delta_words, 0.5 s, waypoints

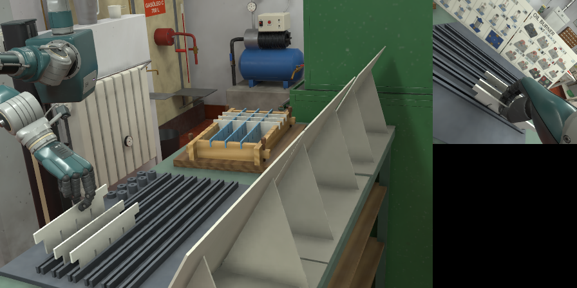R -318 453 964, 1 100 0, 90 0 -44, 0, tips 15 40 124, 23 54 125, 6 54 125, -10 41 58, -21 40 53. Base. Camera 551, -2 34 94, 100 7 0

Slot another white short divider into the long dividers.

R right 37 up 76 away 59 ccw 11t502513495i499494498m499493497r499502498l500501498
